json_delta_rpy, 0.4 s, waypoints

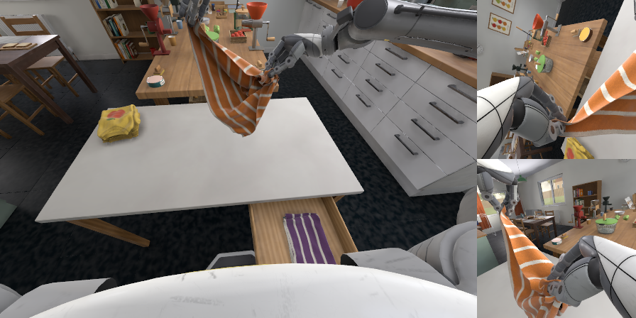R 625 -151 1183, -21 68 -70, 89 42 14, 0, tips 18 46 133, 24 60 135, 6 61 136, -11 55 132. L 657 63 1304, 5 52 -85, -97 21 8, 0, tips 18 -48 132, 26 -59 135, 6 -56 134, -11 -53 132. Base. Camera 129 -9 1413, 60 -5 -80, -9 -100 0

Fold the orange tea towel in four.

{"right": {"position": {"x": 3.4, "y": 16.5, "z": -19.5}, "rotation": {"roll": 3.9, "pitch": 2.8, "yaw": -4.9}, "thumb": {"thumb_x": 1.9, "thumb_y": 18.7, "thumb_z": -7.9}, "index": {"index_x": -2.0, "index_y": -12.9, "index_z": -5.2}, "middle": {"middle_x": -0.1, "middle_y": -7.5, "middle_z": -3.4}, "ring": {"ring_x": 0.0, "ring_y": -1.6, "ring_z": -0.7}}, "left": {"position": {"x": 3.3, "y": -3.3, "z": 18.4}, "rotation": {"roll": 14.1, "pitch": -2.4, "yaw": -0.3}, "thumb": {"thumb_x": 0.9, "thumb_y": -16.2, "thumb_z": -6.9}, "index": {"index_x": -3.2, "index_y": 12.6, "index_z": -5.2}, "middle": {"middle_x": -0.2, "middle_y": 4.7, "middle_z": -2.3}}, "base": {"forward": 0.1, "left": 0.0, "turn_left": 0.0}}
